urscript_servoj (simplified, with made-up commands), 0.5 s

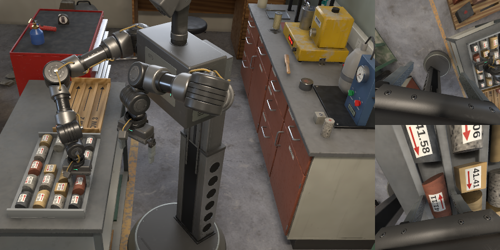R joints 81 5 -125 86 -54 -7 -65, 477 -87 858, 0 0 -100, 82 -57 0, 59. L joints 133 39 -111 135 -71 28 -155, 385 247 1242, 0 0 -100, 34 -94 0, 110. Torso joints 877. Base. Camera 880 1124 2128, -50 -62 -61, -80 59 5
right: servoj([1.4083, 0.0952, -2.1793, 1.4925, -0.9396, -0.1170, -1.1267])
right: rq_move(118)
left: servoj([2.3277, 0.6773, -1.9383, 2.3626, -1.2430, 0.4963, -2.7019])
left: rq_move(0)
set_torso([0.877])
set_base([0.000, 0.000, 0.0000])

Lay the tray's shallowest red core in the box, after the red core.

right: servoj([1.4078, 0.1021, -2.1778, 1.4973, -0.9321, -0.1199, -1.1311])
right: rq_move(187)
set_base([0.000, 0.000, -0.0001])
